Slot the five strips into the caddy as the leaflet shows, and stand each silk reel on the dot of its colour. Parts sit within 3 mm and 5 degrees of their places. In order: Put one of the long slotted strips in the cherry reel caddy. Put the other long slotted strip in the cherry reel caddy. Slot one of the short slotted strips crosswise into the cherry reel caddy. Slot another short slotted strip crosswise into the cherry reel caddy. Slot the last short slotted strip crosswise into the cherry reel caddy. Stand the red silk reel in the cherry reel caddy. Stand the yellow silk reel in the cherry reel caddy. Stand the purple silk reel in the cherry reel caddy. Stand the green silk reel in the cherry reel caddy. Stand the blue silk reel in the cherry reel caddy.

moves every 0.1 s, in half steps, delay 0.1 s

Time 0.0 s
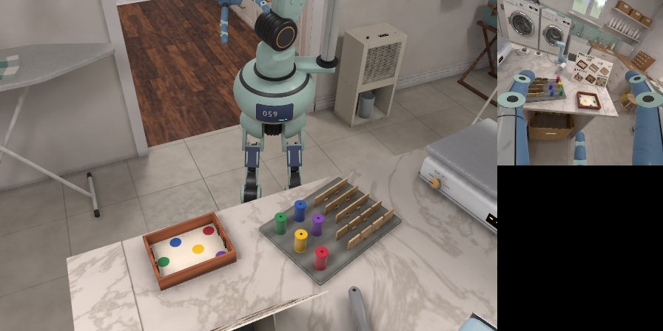C541 R491612530517529406402513486142t500418647i571541647m429541647e552576635

hold
B503500498
B512499494
B525498487
B537497481
B547495475
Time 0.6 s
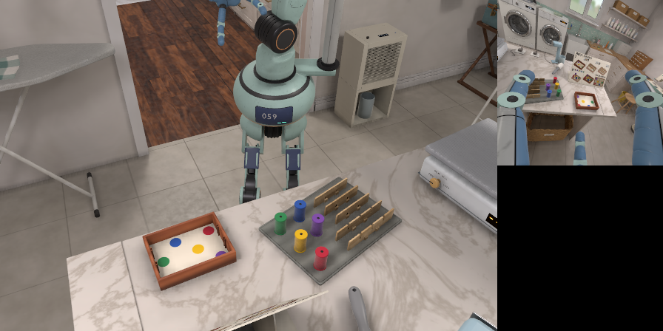C541 R487611522514528405401513490142t500418647i571541647m429541647e551576624

B555494471
B560494469
B562494467
B564493466
B562494467
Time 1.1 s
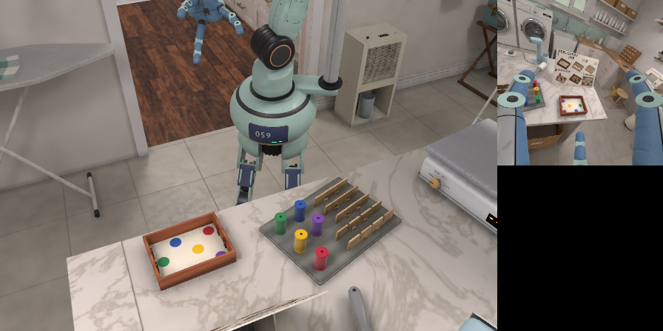C541 R470612494502528404401513502142t500418647i571541647m429541647e546576588

B557494470
B550495474
B542496478
B531497483
B519498489
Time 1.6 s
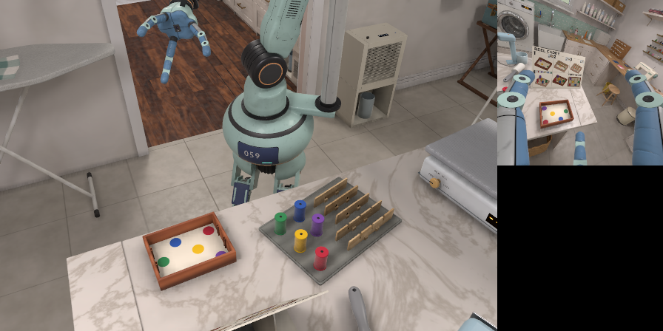C541 R454612473493529404401513511142t500418647i571541647m429541647e539576560

B507499496
hold
hold
hold
hold
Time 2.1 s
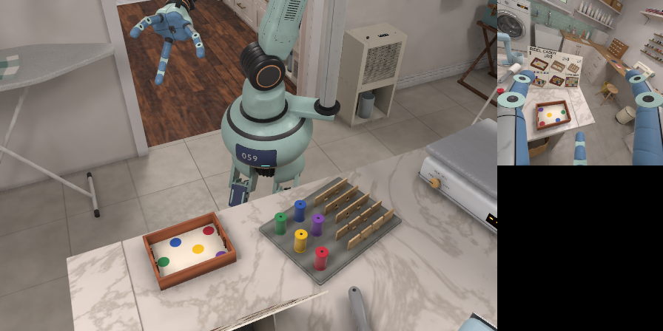C541 R453611473492528404401513512142t500418647i571541647m429541647e539576559

hold
hold
hold
hold
R506510491504496501500t500505500i495497500m505497500
R514524483508492500500t500512500i490494500m510494500
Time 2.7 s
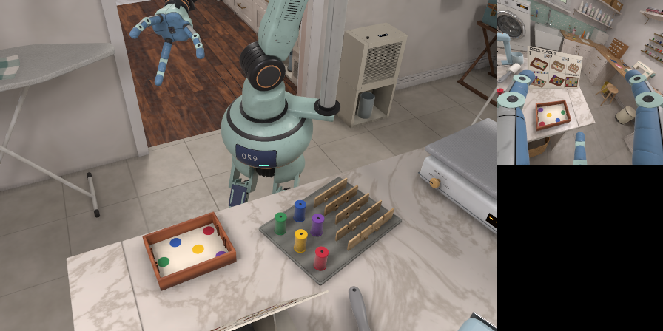C541 R453612472493529405401512511142t500418647i571541647m429541647e538575559

R525542471515486499500i490494500m510494500
R537556459522478503500t500509499i491495499m509495499
R545564454523474505500t500506500i491495500m509495500
R550564456523474505500t500506500i490495500m510495500
R554562458523472507500t500506500i490494500m510494500
